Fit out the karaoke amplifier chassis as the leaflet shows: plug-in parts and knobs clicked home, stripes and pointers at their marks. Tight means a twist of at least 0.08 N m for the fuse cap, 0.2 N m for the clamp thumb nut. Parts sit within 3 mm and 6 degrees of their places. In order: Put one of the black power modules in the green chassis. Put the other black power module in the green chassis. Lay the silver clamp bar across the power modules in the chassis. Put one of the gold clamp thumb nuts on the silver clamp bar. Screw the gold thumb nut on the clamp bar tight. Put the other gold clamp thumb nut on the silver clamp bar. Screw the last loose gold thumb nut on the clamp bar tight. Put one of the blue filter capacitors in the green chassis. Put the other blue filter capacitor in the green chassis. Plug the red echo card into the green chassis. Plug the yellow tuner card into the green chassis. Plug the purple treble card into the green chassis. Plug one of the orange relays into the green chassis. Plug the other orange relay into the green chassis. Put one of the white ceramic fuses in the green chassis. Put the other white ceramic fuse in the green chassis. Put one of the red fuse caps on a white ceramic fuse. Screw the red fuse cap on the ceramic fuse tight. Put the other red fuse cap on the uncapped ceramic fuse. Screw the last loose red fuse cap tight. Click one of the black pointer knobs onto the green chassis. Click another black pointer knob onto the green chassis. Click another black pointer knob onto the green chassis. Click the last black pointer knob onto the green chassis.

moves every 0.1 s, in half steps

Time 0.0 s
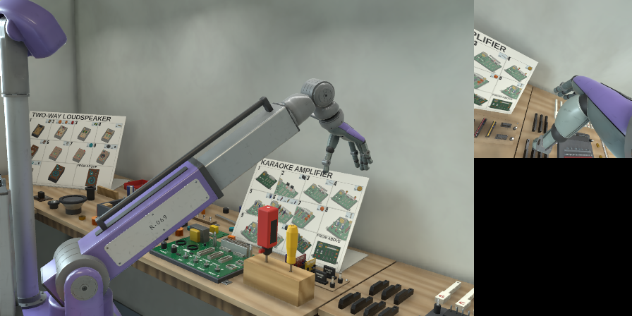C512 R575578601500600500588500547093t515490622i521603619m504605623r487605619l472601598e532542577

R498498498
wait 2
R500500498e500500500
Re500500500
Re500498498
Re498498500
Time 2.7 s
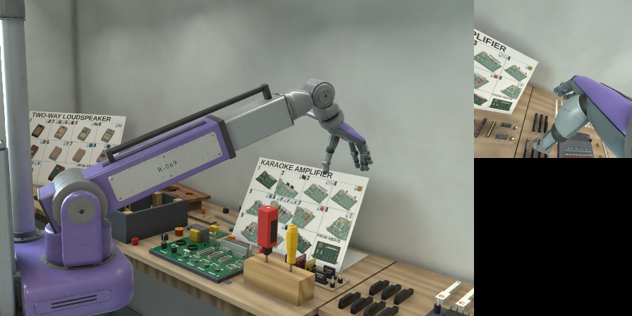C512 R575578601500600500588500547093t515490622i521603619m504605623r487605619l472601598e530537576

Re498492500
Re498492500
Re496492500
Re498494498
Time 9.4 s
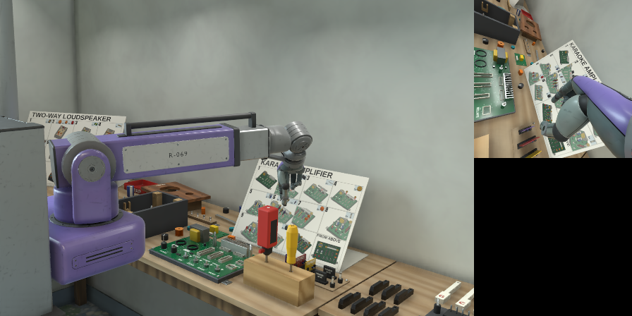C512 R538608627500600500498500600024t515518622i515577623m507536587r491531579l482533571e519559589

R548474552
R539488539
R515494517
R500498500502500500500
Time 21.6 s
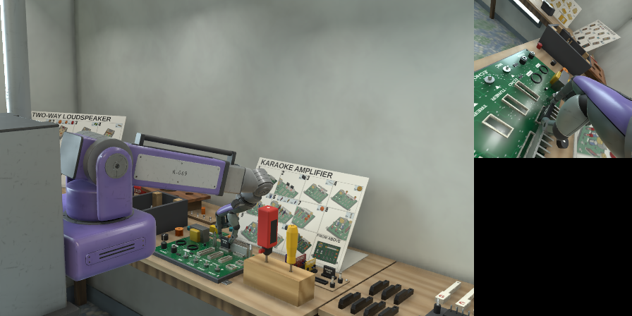C512 R496648649498600500426499567012t516524621i515570623m507533570r492529564l483531556e502592617

R500512502
R500516502
hold
R500518502
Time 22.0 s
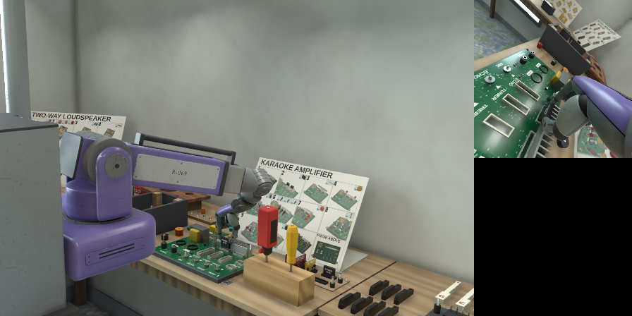C512 R496648648499600500426499567012t515525621i515570623m507533570r492529564l483531556e502592617

hold
hold
R500510504
R500506504
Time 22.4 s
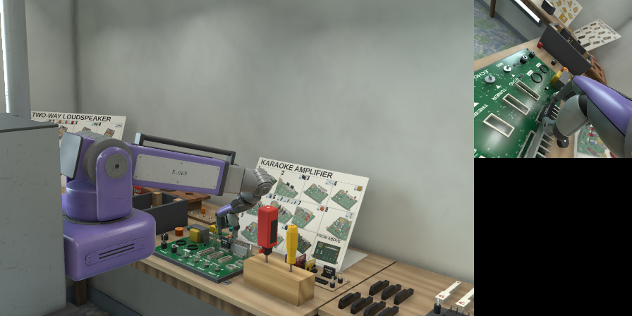C512 R496648648499600500426499567012t515525621i515571623m507533570r492529564l483531556e502592617

R500504502
R498504498
hold
R498506500
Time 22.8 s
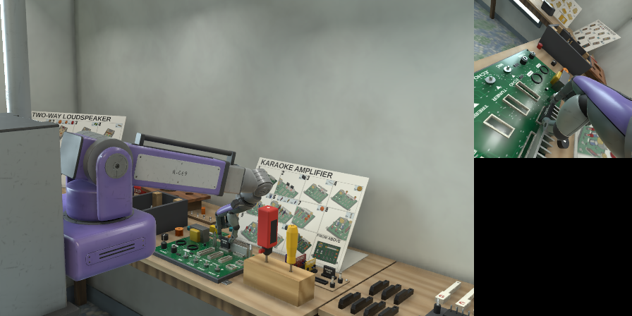C512 R496648648498600500426499567012t514525621i515570623m507533570r492529564l483531556e502592616

R500510500
R500516500
hold
R500516502
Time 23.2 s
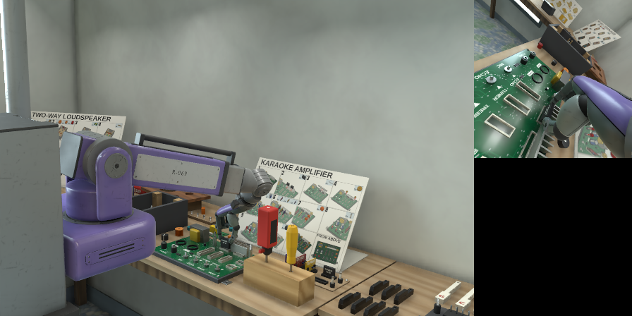C512 R496648648499600500426499567012t514525621i515571623m507533570r492529564l483531556e502592616

hold
hold
R500510502
R500506502
R502504500
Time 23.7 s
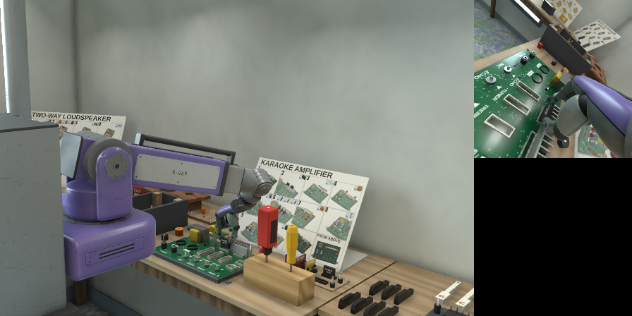C512 R496648648499600500426499567012t514525621i515571623m507533570r492529564l483531556e502592616

R504502498
R504504498
R504506498t502515496i503482497
R502510498
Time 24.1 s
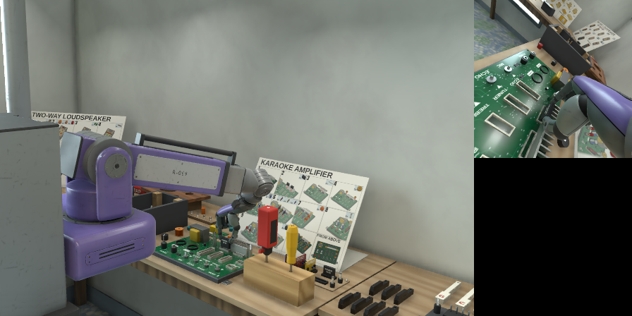C512 R497648648498600501426498567011t515527621i515572623m507533570r492529564l483531556e502592616

R502514498
R502516500
R502516500
hold
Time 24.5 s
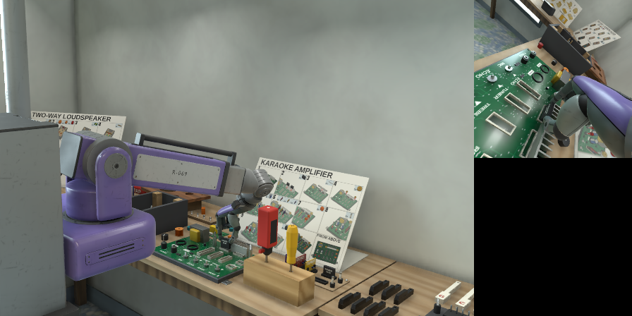C512 R497648648499600501426499567010t514527620i515573623m507533570r492529564l483531556e502592616

hold
R500508502
R500504502
R498502500
hold
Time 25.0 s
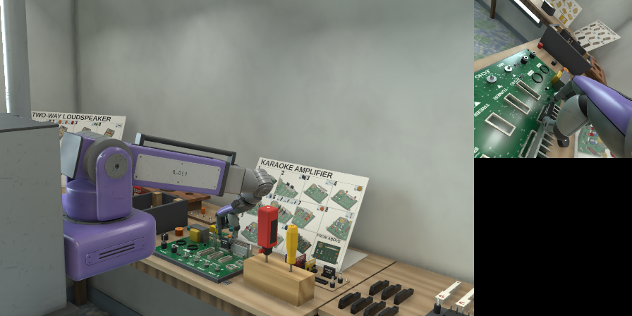C512 R496648648498600500426499567011t514526620i515572623m507533570r492529564l483531556e502592616

R498504498
hold
R500510500
R500514500
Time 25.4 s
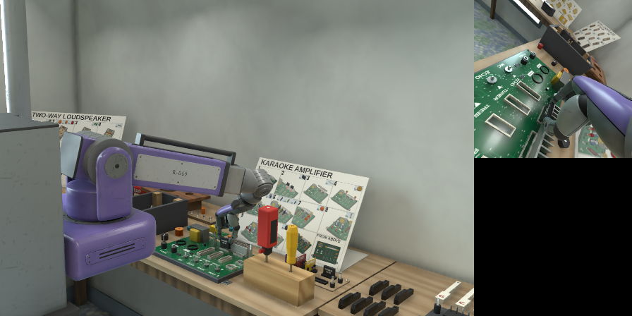C512 R496648648498600501426498567011t513526621i516571623m507533570r492529564l483531556e502592616

R500516500
hold
hold
R500510500
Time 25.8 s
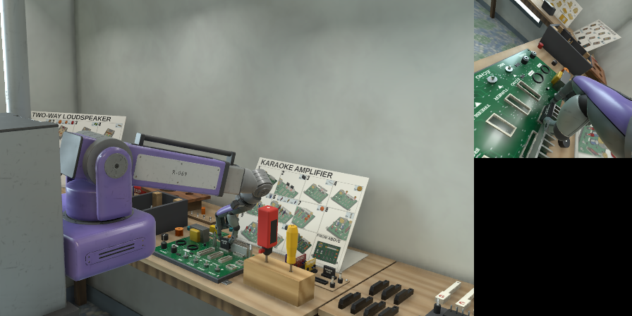C512 R496648648499600500426499567011t513526620i516571623m507533570r492529564l483531556e502592616

R500504502
R502502504
R506502506
hold
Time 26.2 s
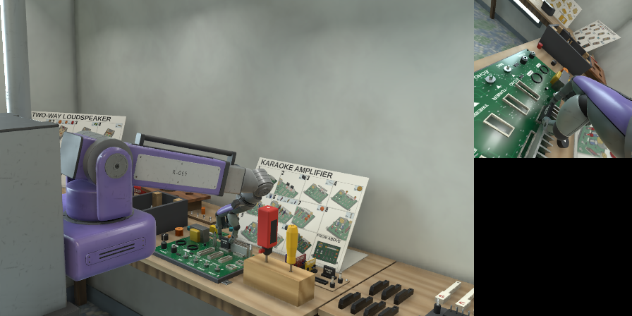C512 R496648648498600500426498567011t515525621i516571623m507533570r492529564l483531556e502592616

R502506502
R500510500t499516496
R502516500
R502516500
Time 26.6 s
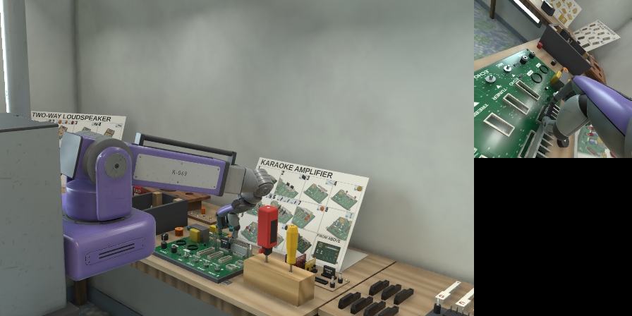C512 R497648648498600500426499567011t515526620i516571623m507533570r492529564l483531556e502592616

Rt501515496
R502516502
hold
hold
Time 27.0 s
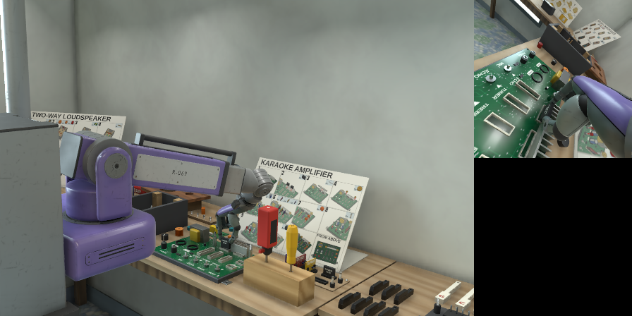C512 R497648648499600500426499567011t516526620i516571623m507533570r492529564l483531556e502592616

R500510502
R500502502
R502482502
R502462500
R500464498
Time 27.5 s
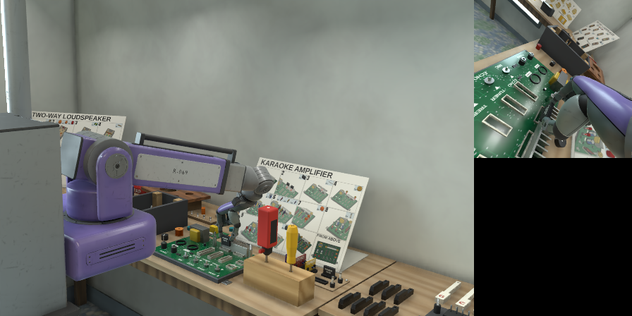C512 R497645649498600501426498567012t515525621i516571623m507533570r492529564l483531556e502589616

R500480498t502517495i502483496
hold
hold
hold
